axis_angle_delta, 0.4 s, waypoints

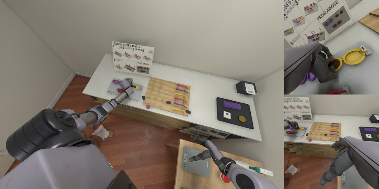R 365 -174 1145, -43 37 -82, 90 28 -34, 96, tips 15 -12 123, 26 105 124, 5 106 125, -16 106 122, -40 102 103. L 477 495 845, 0 0 -100, -75 -66 0, 5, tips 16 -32 108, 22 -60 109, 5 -44 74, -11 -40 66, -27 -38 59. Base. Head 46 65. Camera 202 43 1727, 29 30 -91, 71 -70 0

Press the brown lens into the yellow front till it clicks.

right position: 0.0 0.1 0.0; thumb: 0.0 0.0 0.0; index: 0.0 0.0 0.0; ring: 0.0 0.0 0.0
left position: 0.1 0.1 0.0; rotation: 0.03 -1.00 0.00 0.7; gripper: 0.4; thumb: 0.0 -0.2 0.0; index: 0.0 0.1 0.0; middle: 0.0 0.0 -0.2; ring: 0.0 0.0 0.0; little: 0.0 0.0 -0.1
base: 0.0 0.0 0.0
